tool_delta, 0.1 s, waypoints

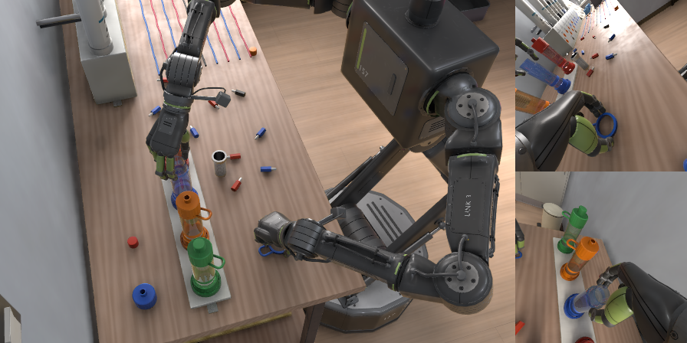R -178 963 712, 2 100 -1, -42 0 -91, 46, tips 15 16 125, 23 77 126, 6 78 125, -10 41 65, -21 39 59. L 53 1105 589, 0 100 0, 58 0 -82, 47, tips 15 -15 124, 24 -78 125, 7 -77 125, -10 -40 67, -22 -39 60. Base. Camera 1120, 0 81 58, 100 0 0

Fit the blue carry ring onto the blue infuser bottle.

R499500500500500500501t500500500i500500500m500500500r500500500l500500500 L500501501499500499483t500498500i500502500m500502500r500500500l500500500 B500500500
